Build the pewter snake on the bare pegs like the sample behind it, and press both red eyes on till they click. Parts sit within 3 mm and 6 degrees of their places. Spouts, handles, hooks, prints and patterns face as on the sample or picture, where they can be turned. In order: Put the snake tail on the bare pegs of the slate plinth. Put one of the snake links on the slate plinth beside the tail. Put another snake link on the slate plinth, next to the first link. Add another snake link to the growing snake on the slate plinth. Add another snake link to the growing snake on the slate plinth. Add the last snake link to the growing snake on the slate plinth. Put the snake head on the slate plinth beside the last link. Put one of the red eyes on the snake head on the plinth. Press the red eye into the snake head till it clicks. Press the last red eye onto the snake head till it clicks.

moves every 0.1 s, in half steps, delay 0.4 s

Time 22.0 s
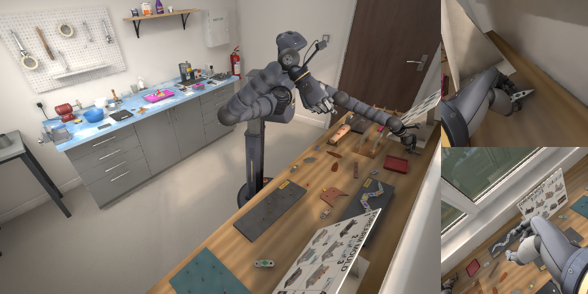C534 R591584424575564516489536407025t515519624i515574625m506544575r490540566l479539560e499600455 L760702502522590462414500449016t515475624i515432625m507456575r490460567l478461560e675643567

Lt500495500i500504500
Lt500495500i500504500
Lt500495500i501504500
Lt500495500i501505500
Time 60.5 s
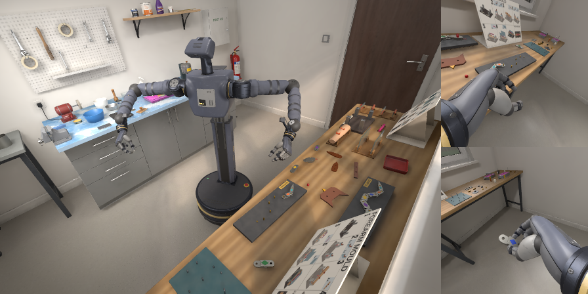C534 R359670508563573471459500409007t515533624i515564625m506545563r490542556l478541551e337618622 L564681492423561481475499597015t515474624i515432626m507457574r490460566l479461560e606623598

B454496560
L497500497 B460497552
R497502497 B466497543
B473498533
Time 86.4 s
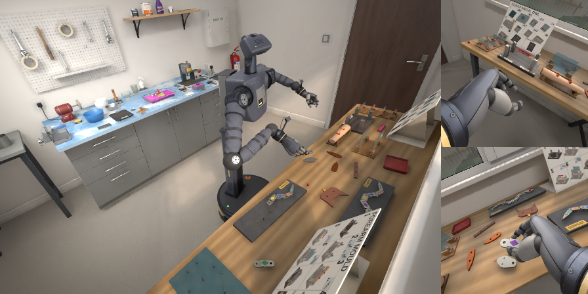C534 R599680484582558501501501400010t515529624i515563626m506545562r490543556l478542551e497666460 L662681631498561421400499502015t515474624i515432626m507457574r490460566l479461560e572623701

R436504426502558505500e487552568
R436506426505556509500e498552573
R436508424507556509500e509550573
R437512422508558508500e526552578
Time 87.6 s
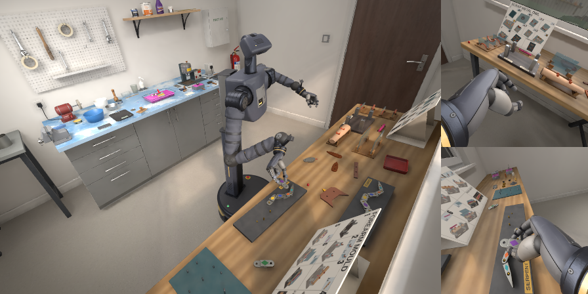C534 R553684431523568430405501470010t515529624i515563626m506545562r490543556l478542551e506693500 L663681631498561421400499502015t515474624i515432626m507457574r490460566l479461560e572623701

R482518475500516500500
R490510487
R497504497500502500500
R498500499t503514496i503484494
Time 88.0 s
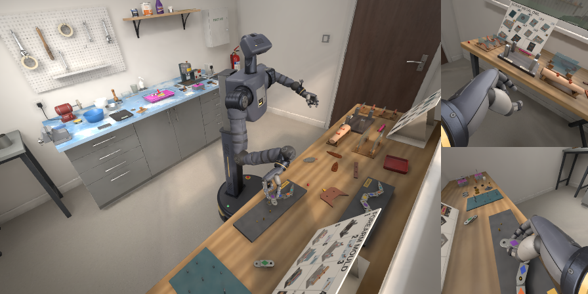C534 R541692417499571430400500501010t515529624i515563626m506545562r490543556l478542551e516693500 L663681631498561421400499502015t515474624i515432626m507457574r490460566l479461560e572623701

hold
hold
hold
hold
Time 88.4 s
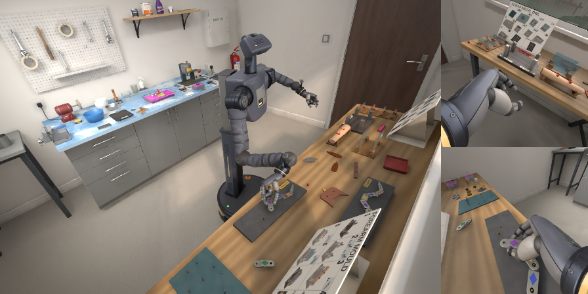C534 R539694415496571430400500506010t515529624i515563626m506545562r490543556l478542551e516693500 L663681631498561421400499502015t515474624i515432626m507457574r490460566l479461560e572623701

R499500502500504500500
R501502503500508500500
R501504503500508500500
R499506502
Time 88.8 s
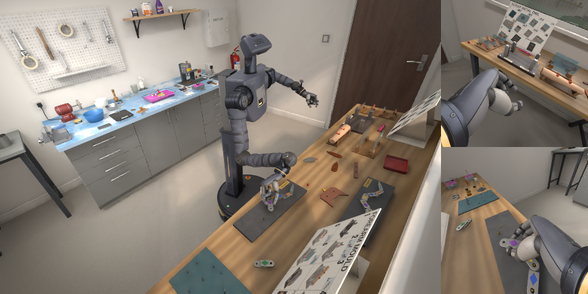C534 R539694415496571430400500506010t516529624i516562625m506545562r490543556l478542551e516693500 L662681631498561421400499502015t515474624i515432626m507457574r490460566l479461560e572623701

R500508500
R500508500
R499510502
R499510502
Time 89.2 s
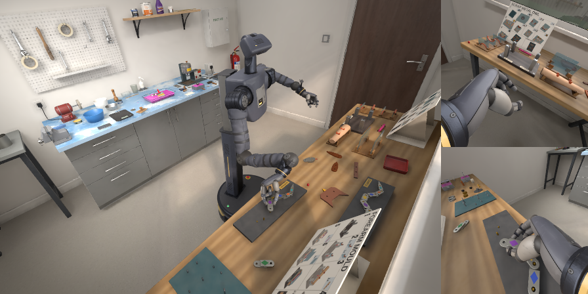C534 R539695415492571430401500511010t516529624i516562625m506545562r490543556l478542551e518693500 L663681631498561421400499502015t515474624i515432626m507457574r490460566l479461560e572623701

R500510500
R500510500
R500508500
hold
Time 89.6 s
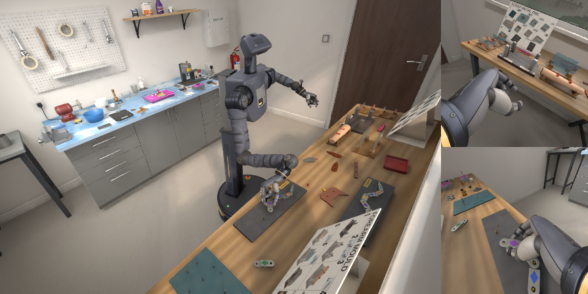C534 R539697415492571430401500511010t516529624i516562625m506545562r490543556l478542551e518693500 L662681631498561421400499502015t515474624i515432626m507457574r490460566l479461560e572623701

R502502501
hold
hold
Rt500511497i501489497
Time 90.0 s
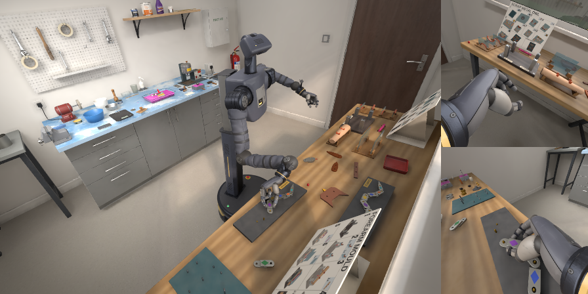C534 R539699415492571430401500511010t517529624i516562625m506545562r490543556l478542551e518693501 L662681631498561421400499502015t515474624i515432626m507457574r490460566l479461560e572623701

R500498500t500504499i500496499
Rt500499500i500501500
R500494500t500498500i500502500
R500484500t500497500i500503500
R499474497500498500500t500496500i500503500
R491468481499484502500i500505500m500499505r500498504l501498502e475496483
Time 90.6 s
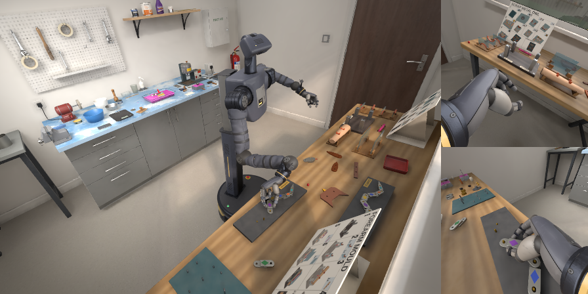C534 R539699415492571430401500511012t516528624i515563626m506545562r490543556l478542551e518693501 L662681631498561421400499502015t515474624i515432626m507457574r490460566l479461560e572623701

R481464462497468501500m500499506l500499503e458498487
R474470448492458499500t499496500i499505500m500500506r500498507l501498505
R471476440488452497500t499497500m500500506r500500504
R471480438484450496500m500499505r500500502l500500502
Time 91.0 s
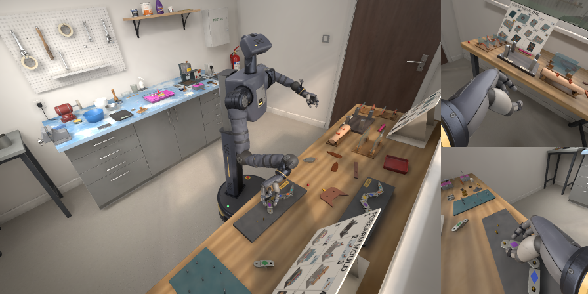C534 R539694414494571430400500509017t516525624i516567626m506545562r490543556l478542551e516693499 L663681631498561421400499502015t515474624i515432626m507457574r490460566l479461560e572623701

R472486437481450494500i500501500m500499504r500500502l500500502
R471492434483448493500m500500502e393474497
R469494433490448494500m500500502l500500502e391462485
R468496431494446498500r500500502l500500502e396448470
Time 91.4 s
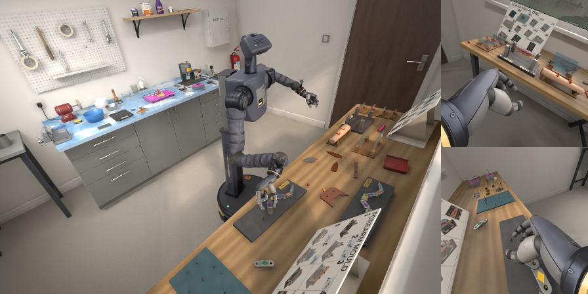C534 R534688402518566427403500476023t515521624i515573626m506544571r490541562l479539556e500692498 L662681631498561421400499502015t515474624i515432626m507457574r490460566l479461560e572623701

R468498426501446503500e398430453
R470500427508448508500e406408435
R473502430512450514500r500499501e417390422
R474504431514452519500e436376415
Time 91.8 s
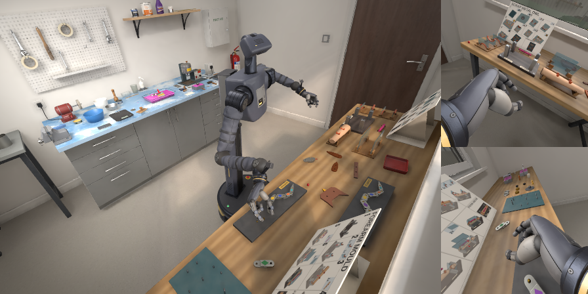C534 R529686388548558435420500441023t515521624i515574626m506543574r490541564l478540558e478684494 L662681631498561421400499502015t515474624i515432626m507457574r490460566l479461560e572623701

R476506432512454522500e461368412
R479508435511458522500e492388421
R480512440507462520500e520424430
R478514443504466517500e541464443
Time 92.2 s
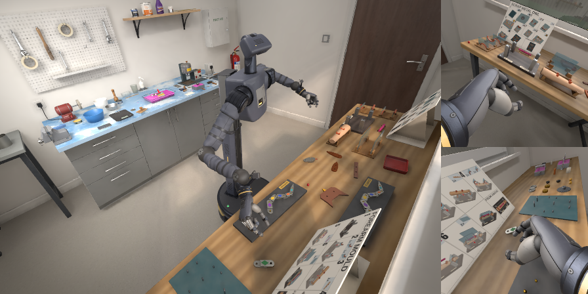C534 R524686373565566461449500414023t515521624i515574626m506543574r491540566l478540559e460661478 L662681631498561421400499502015t515474624i515432626m507457574r490460566l479461560e572623701

R481514447501468513500e555488451
R483514456501472509500
R489512469500480504500
R496510483499488502500
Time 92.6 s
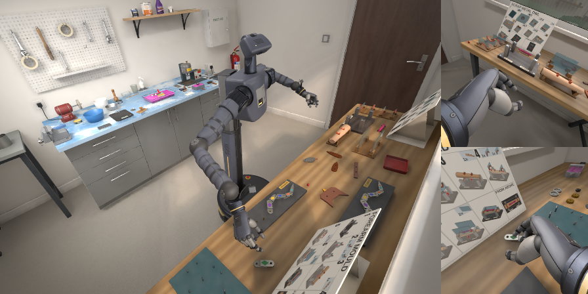C534 R520689360562577486478500402023t515521624i515574626m506543574r491540566l478540559e464644462 L662681631498561421400499502015t515474624i515432626m507457574r490460566l479461560e572623701

R499506493499494502500
hold
hold
hold
